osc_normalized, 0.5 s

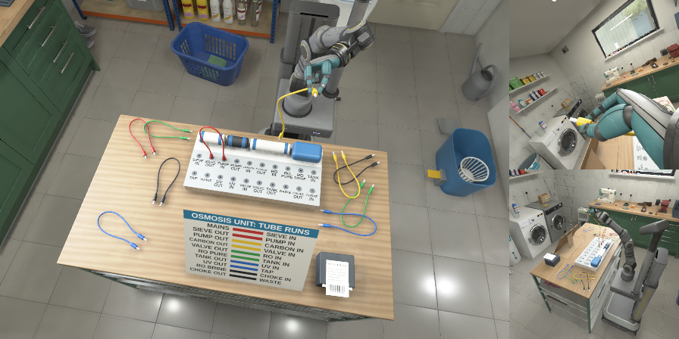R 497 2 559, 97 -1 -24, 0 -100 0, 3, tips 16 28 105, 16 49 107, 6 38 53. Base. Camera 1068 -76 1191, -45 -5 -89, -16 99 2

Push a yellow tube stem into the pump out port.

[0.001, 0.002, 0.000, 0.000, 0.000, 0.000, 1.00, 0.000, 0.000, 0.000, 0.000, 0.000, 0.000, 0.000, 0.000, 0.000, 0.019, 0.249, 0.000]
